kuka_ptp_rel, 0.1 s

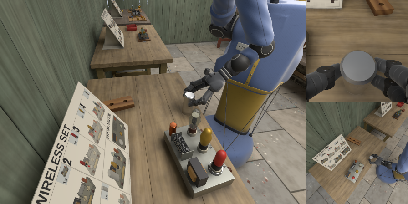R joints 138 -9 -129 134 -73 0 -14, 613 -73 87, 55 -47 -69, -65 -76 0, 44, tips 0 -34 176, 15 32 178, -15 34 178. Torso joints 504. Base. Camera 1180 239 568, -55 -55 -63, -71 71 0

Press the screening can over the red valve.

PTP_REL {A1 0.57, A2 0.30, A3 0.44, A4 0.04, A5 -0.09, A6 0.57, A7 -0.39}
GRIP(29.1)
